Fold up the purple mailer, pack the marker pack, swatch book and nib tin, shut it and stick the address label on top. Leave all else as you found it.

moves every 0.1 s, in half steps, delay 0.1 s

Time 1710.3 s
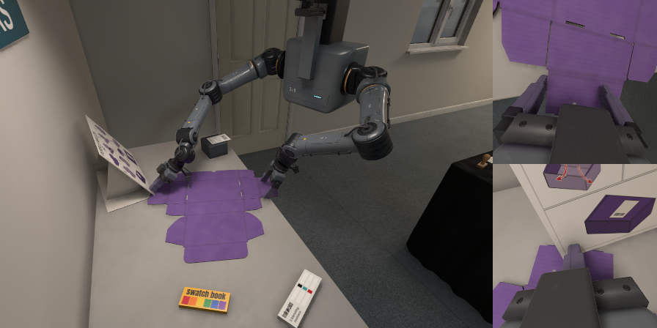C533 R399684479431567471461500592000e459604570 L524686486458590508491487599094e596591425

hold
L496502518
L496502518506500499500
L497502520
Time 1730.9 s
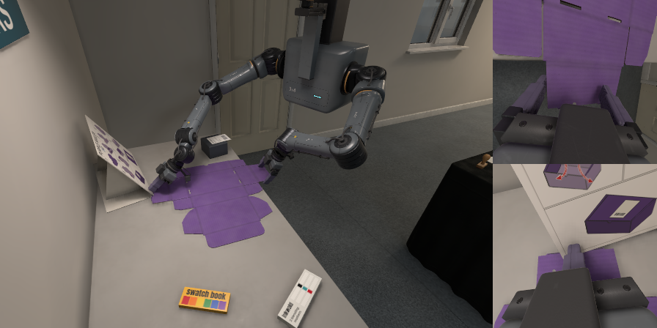C533 R399684479431566471461500592000e459603569 L524688516457588518478470593094e585606435

L496498514
L496498514
L496498514
L496498514
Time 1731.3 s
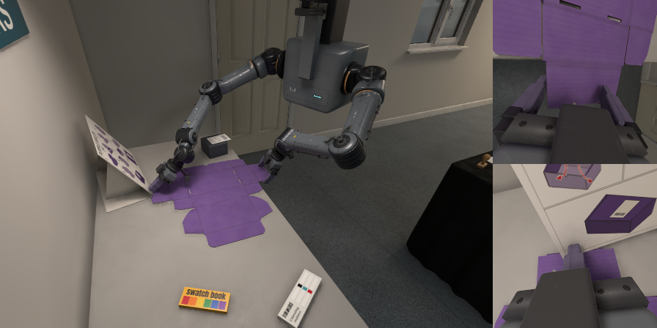C533 R399684479431566471461500592000e459603569 L524688517457588518478470593094e584606436

L496498514
hold
hold
hold
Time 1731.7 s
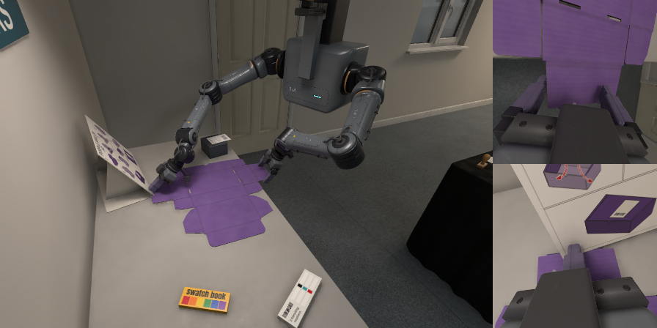C533 R399684479431566471461500592000e459603569 L524688518457588518478470593094e583606436

hold
L496498509
L497498511
L495498512
L495498512
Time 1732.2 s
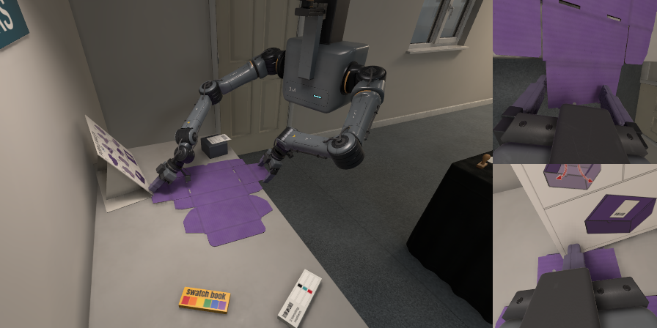C533 R399684479431566471461500592000e459603569 L524688518457588518478470593094e583607436

L495498512
L495498512
L496498514
L496498514
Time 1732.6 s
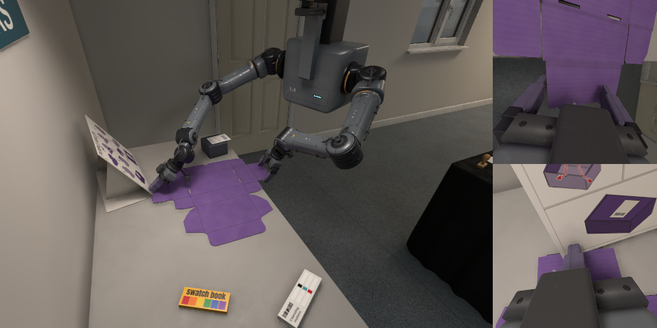C533 R399684479431566471461500592000e459603569 L524688519457588518478470593094e583607437

L496498514
L496498514e490496503
L496498514e490496503
L496498514e496502505
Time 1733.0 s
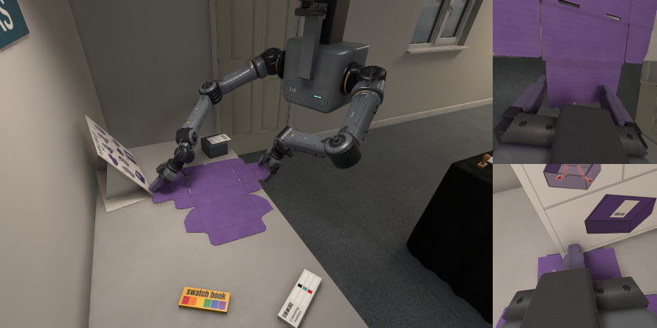C533 R399684479431566471461500592000e459604569 L524688520457588518478470593094e581607438

L496498514
L494498514
L494498514
L494498514
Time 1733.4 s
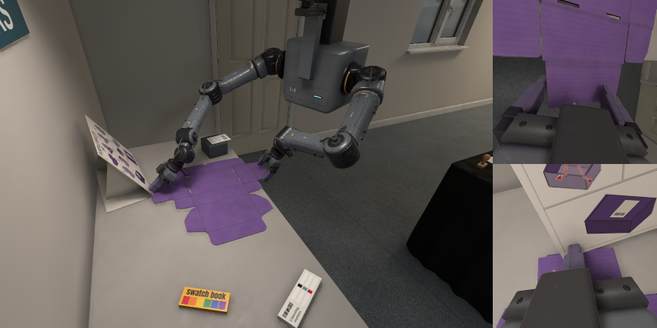C533 R399684479431566471461500592000e459604569 L523688521457589518478471593094e580607438

L494498514
L494498514
L494498514
hold
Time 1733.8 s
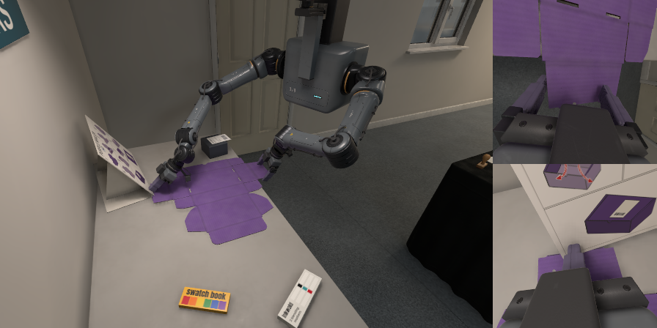C533 R399684479431566471461500592000e459604569 L523688522457589518478471593094e580607439

L495496512
hold
hold
hold
L496498509
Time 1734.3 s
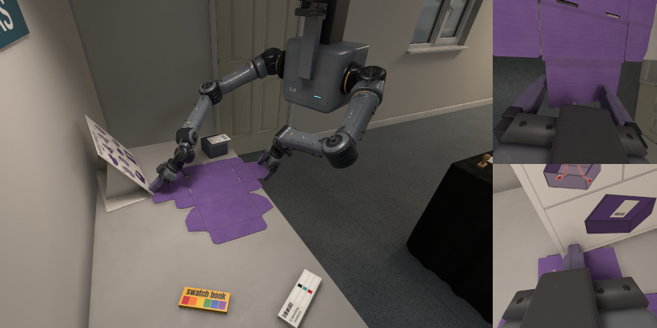C533 R399684479431566471461500592000e459604569 L523688523457588518478470593094e579608439

R494506492 L494498510
L494498510
L494498510
L495498512
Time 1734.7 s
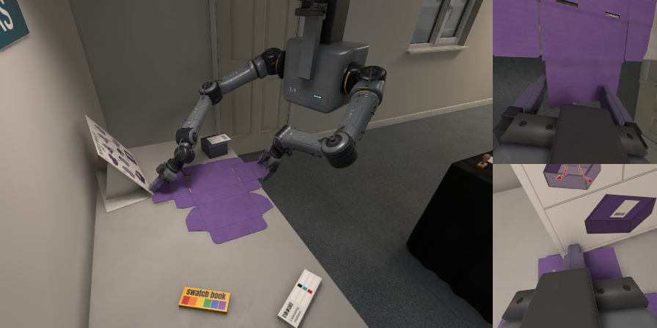C533 R399684479431566471461500592000e459604569 L523688523457588518478470593094e579608440

L495498512
L495498512
L495498512
L495498512
